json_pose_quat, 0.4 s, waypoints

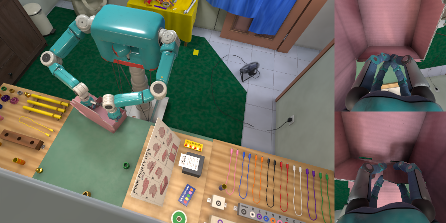R 434 -193 47, 9 -1 -100, 62 -78 6, 25, tips 0 -19 123, 18 0 123, 0 19 123, -26 0 123. L 473 29 90, 0 0 -100, -88 -48 0, 2, tips 0 9 124, 10 0 124, 0 -7 123, -7 0 123. Base. Camera 933 481 1253, -45 -11 -88, -25 97 1
{"right": {"position": [0.434, -0.193, 0.047], "rotation": [0.019, 0.943, 0.329, 0.040], "gripper": 0.025, "thumb": [0.000, -0.019, 0.123], "index": [0.018, 0.000, 0.123], "middle": [0.000, 0.019, 0.123], "ring": [-0.026, 0.000, 0.123]}, "left": {"position": [0.473, 0.029, 0.090], "rotation": [0.001, 0.861, -0.509, 0.002], "gripper": 0.002, "thumb": [0.000, 0.009, 0.124], "index": [0.010, 0.000, 0.124], "middle": [0.000, -0.007, 0.123], "ring": [-0.007, 0.000, 0.123]}, "base": [0.000, 0.000, 0.000]}

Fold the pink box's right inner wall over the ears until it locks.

{"right": {"position": [0.417, -0.202, 0.124], "rotation": [0.019, 0.944, 0.328, 0.038], "gripper": 0.063, "thumb": [0.000, -0.042, 0.123], "index": [0.042, 0.000, 0.123], "middle": [0.000, 0.042, 0.123], "ring": [-0.042, 0.000, 0.123]}, "left": {"position": [0.472, 0.028, 0.079], "rotation": [0.004, 0.860, -0.509, 0.000], "gripper": 0.006, "index": [0.008, 0.000, 0.123], "middle": [0.000, -0.012, 0.125], "ring": [-0.012, 0.000, 0.126]}}
